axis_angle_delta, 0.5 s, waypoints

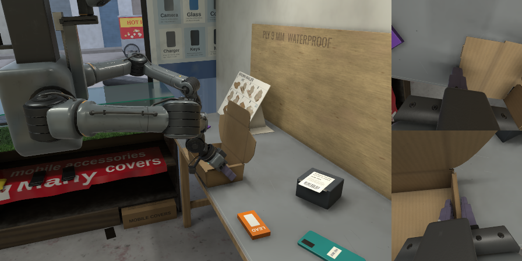R 603 -106 35, 63 -8 -77, 7 -98 16, 20. L 560 268 25, 0 -1 -100, 6 -100 1, 0. Base. Camera 207 -1049 637, 25 89 -37, 96 -28 -3

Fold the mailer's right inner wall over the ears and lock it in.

right position: 0.0 -0.2 -0.1; rotation: -0.91 -0.41 0.10 0.7; gripper: 0.9
left position: 0.0 0.0 0.0; gripper: 0.0
base: 0.0 0.0 0.0
